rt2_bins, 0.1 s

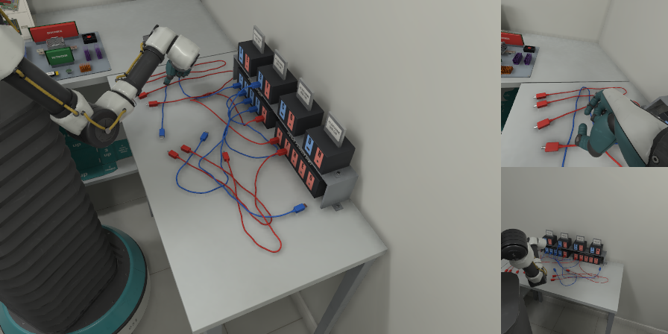R 511 -178 75, -14 37 -92, 93 37 1, 9, tips 18 30 106, 18 64 108, 6 43 74, -10 40 66, -22 39 60. Base. Camera -292 -871 825, 60 28 -75, 48 -88 6

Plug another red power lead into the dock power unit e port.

0 128 137 125 129 128 152 231 128 128 128 128 128 128 128 128 128 128 128 128 128 128 128 128 128 128
